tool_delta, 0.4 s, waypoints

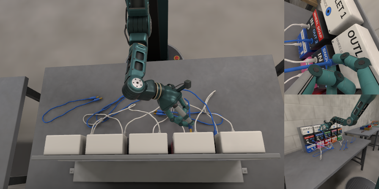R 89 743 148, 63 45 -63, -59 -24 -77, 21, tips 0 29 106, 9 5 151, -14 8 153. Base. Camera 1799, -11 94 32, 99 11 0

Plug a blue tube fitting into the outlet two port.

R501506506500500500485t500500500i481489488m517491491 B500500500
